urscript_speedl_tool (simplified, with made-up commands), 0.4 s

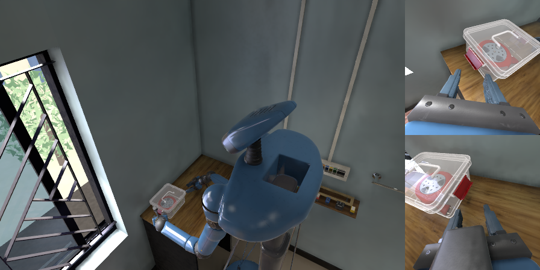R -195 1510 1431, -82 57 3, 4 0 100, 51. L -373 1480 1154, -24 61 75, 95 1 30, 52. Base. Camera 1571, -3 58 81, 100 6 0

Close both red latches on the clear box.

right: speedl(in_tool([-0.020, -0.014, 0.052, -0.01, 0.02, -0.01]), a=5)
right: rq_move(116)
left: speedl(in_tool([-0.069, 0.000, 0.086, 0.27, 0.09, -0.21]), a=5)
left: rq_move(113)
set_base([0.000, 0.000, 0.000])
